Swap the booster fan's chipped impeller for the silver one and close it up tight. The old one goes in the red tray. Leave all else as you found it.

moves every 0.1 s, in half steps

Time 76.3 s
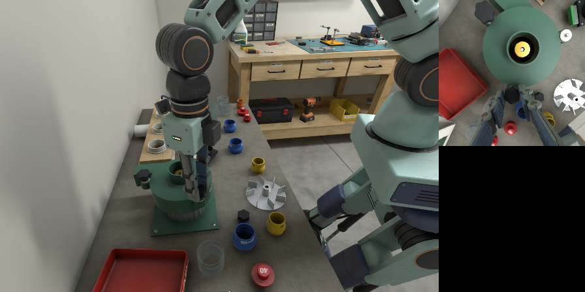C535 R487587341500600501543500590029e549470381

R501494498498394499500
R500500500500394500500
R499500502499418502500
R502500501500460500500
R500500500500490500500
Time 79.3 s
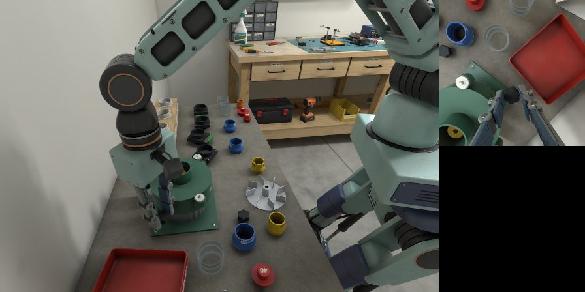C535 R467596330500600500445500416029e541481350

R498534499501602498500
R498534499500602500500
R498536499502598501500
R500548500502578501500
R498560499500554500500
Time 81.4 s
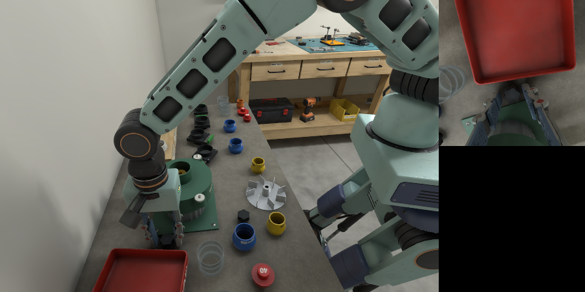C535 R467615330500600500400500494044e536492339

R499422502500520500500
R496410503501540498500
R495404506501562498500
R493402510501576498500
R490404520501578498500
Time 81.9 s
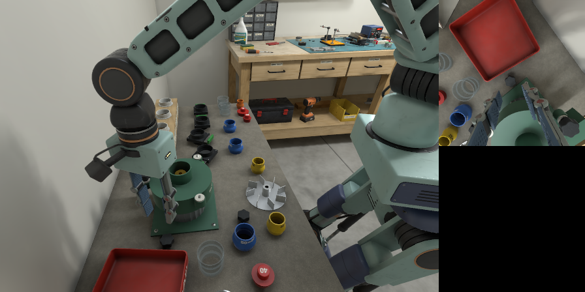C535 R466593331500600500405500531044e544481338

R479422537501578498500
R465452561500578500500
R455478576501580498500
R454494580499580497500
R458502571500578500500
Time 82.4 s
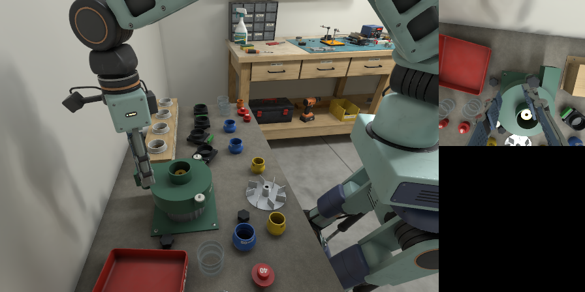C535 R457578348501600500459500591044e541484342

R467502557502578501500
R481500533500560500500
R493500514500528500500
hold
hold
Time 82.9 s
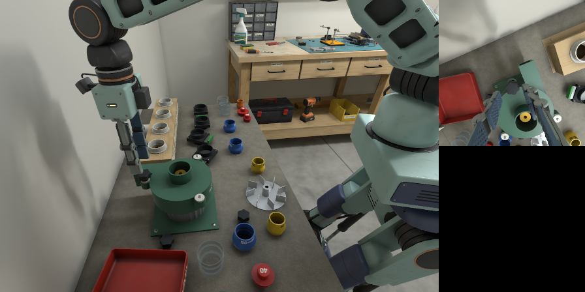C535 R452578356500600500500500600044e537488344

hold
R500522500
R499544502
R500550500
R500538500
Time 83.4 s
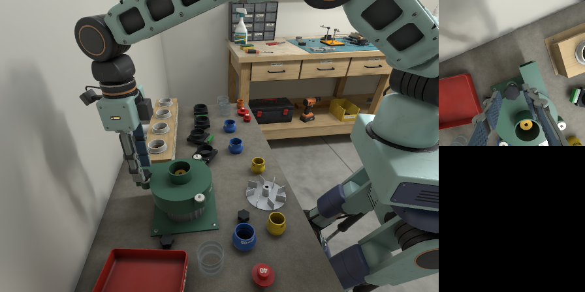C535 R452584356500600500499500600044e535491344

R500522500
hold
R500500500
hold
R500500500500500500460
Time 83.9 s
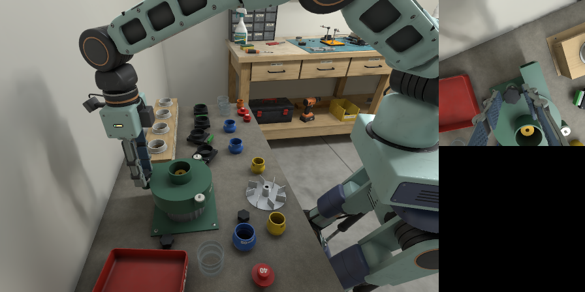C535 R452588356500600500499500600044e535492344

R500498500500500500460
R500500500500502500460
R500500500500500500463
R500500500500500500500
hold
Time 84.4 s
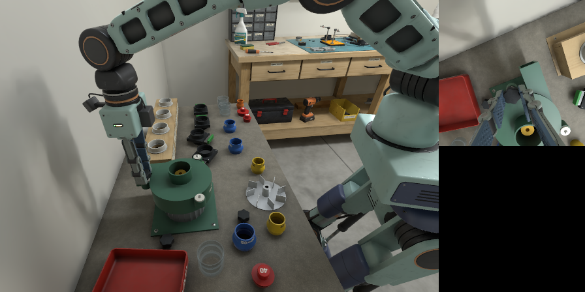C535 R452588356500600500500500600029e535492344

R500500500500492500500
R500500500500456500500
R500500500499414502500
R500500500499396502500
R500500500499394502500
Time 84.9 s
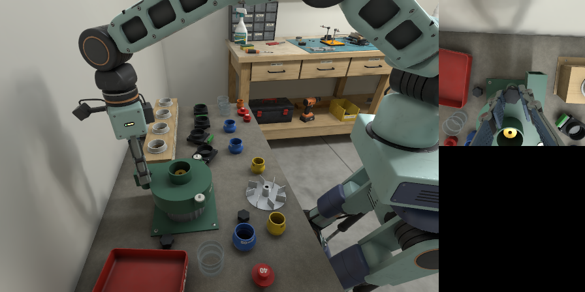C535 R452588356500600500449500586029e534490347

R500500500499392502500
R500500500499392502500
R500500500499392502500
R500500500497394501500
R500500500497394501500
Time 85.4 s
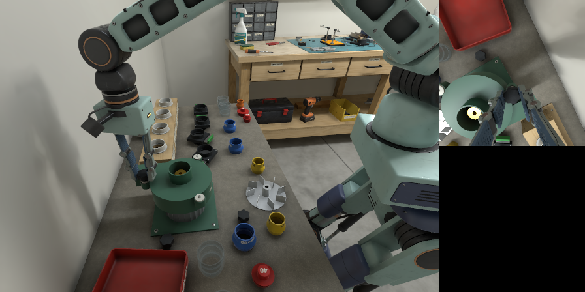C535 R452588356501600501401500512029e534488353

R500500500497394501500
R500500500497394501500
R500500500497394501500
R500500500497394501500
R500500500497394501500
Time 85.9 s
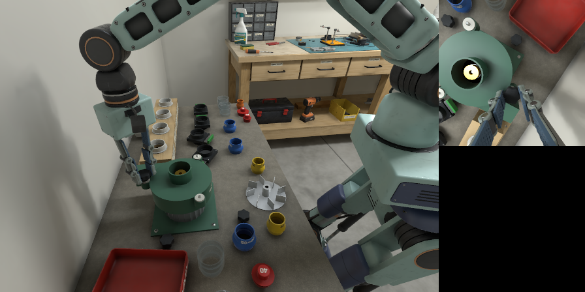C535 R452588356500600501445501416028e534487360

R500500500497392501500
R500500500496394500500
R500500500496394500500
R500500500496392500500
R500500500496392500500
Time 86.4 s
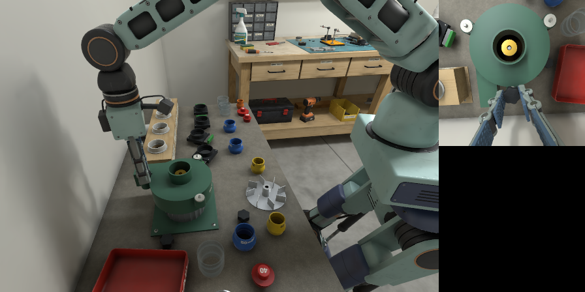C535 R452588356500600502542502409028e534487366

R500500500496392500500
R500500500496394498500
R501500498496394498500
R501500498496394498500
R501500498498394499500
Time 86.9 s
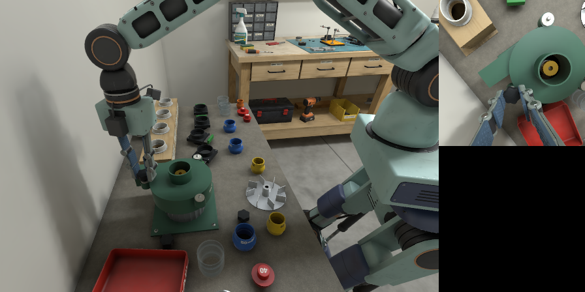C535 R452588356499600501598501478029e533487374

R501500498498394499500
R501500498498394499500
R501500498498392499500
R501500498498392499500
R501500498498392499500
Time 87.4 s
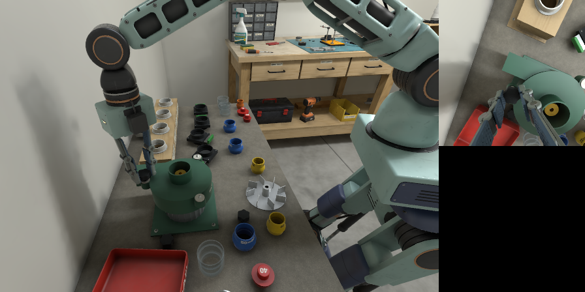C535 R452588356500600500562500578028e532490380

R503500499500394500500
R503500499500394500500
R503500499500400500500
R503500499498438499500
R503500499498478499500
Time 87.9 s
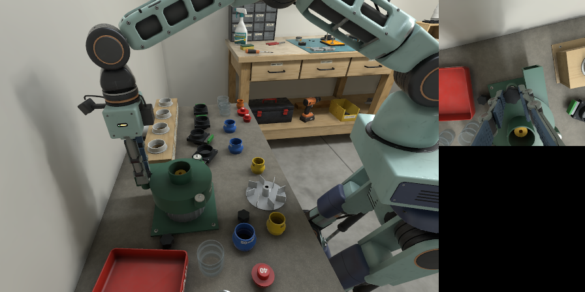C535 R452588356500600500481500598028e531493385

hold
hold
R503500499500502500511
hold
hold
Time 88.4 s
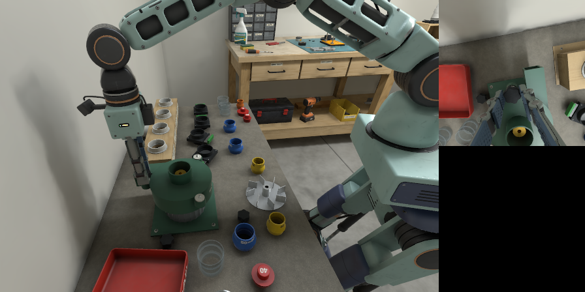C535 R452588356500600501479499598032e531493385

hold
R499502502498508499500
R499500502498544499500
R500500500500584500500
R501500498501604498500
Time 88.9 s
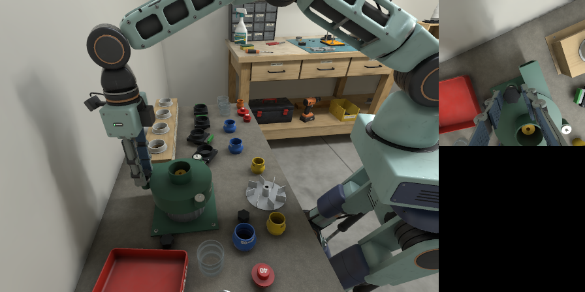C535 R452588356500600500512500599040e532492384

R500500500501608498500
R498500499501606498500
R500498500501606498500
R500498500500608500500
R500500500502608501500
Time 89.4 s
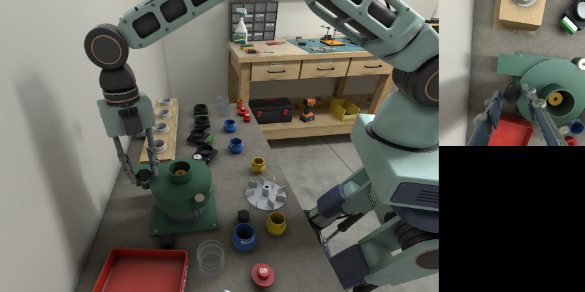C535 R452588356500600499591500542040e533489377

R500500500501606498500
R500500500501606498500
R499500502501606498500
R500500500501606498500
R500500500501606498500
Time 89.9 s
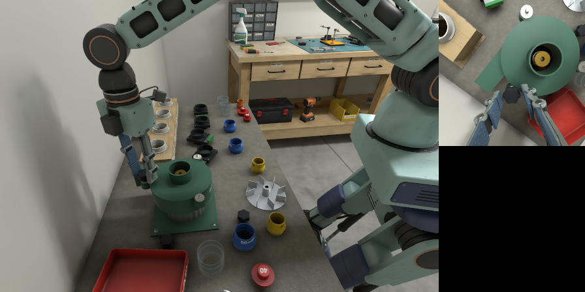C535 R452588356500600500584500445040e533487370

R500500500500606500500
R500500500500608500500
R500500500501608498500
R501500498501606498500
R500500500501604498500
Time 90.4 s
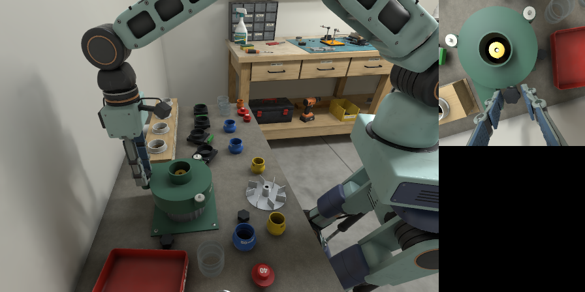C535 R452588356500600500498500400040e534487364

R500500500500606500500
R500500500500606500500
R500500500501606498500
R500500500501606498500
R500502500501606498500
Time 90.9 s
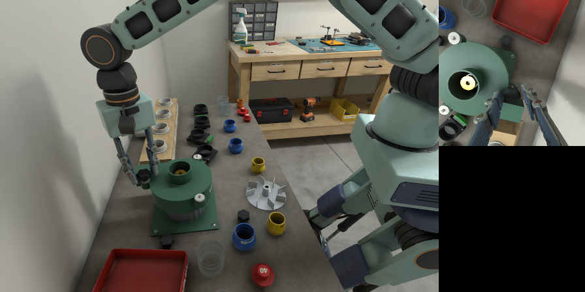C535 R452588356500600500414500449040e534487357

R500500500501608498500
R500500500502608501500
R500500500502606501500
R500500500501606498500
R500500500501606498500
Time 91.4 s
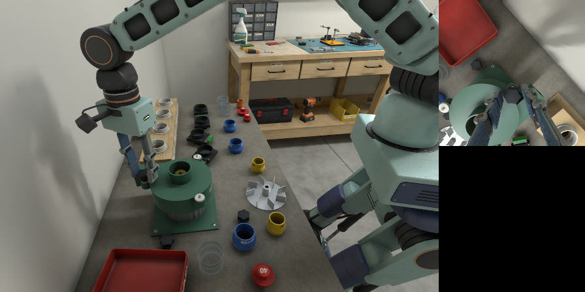C535 R452588356500600500412500547040e535489350

R500500500500606500500
R502500501500606500500
R500500500501606498500
R500500500501598498500
R500500500500562500500
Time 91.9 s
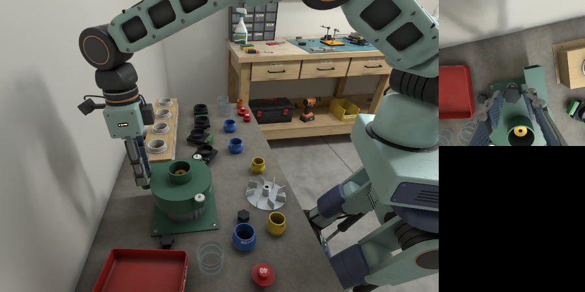C535 R452588356500600500490500600040e535491344

hold
hold
hold
R500500500500500500460
hold
hold
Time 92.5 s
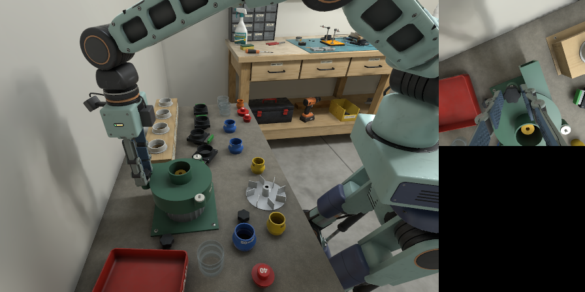C535 R452588356500600500500500600037e535491344

hold
hold
hold
R500500500500476500500
R500500500500432500500
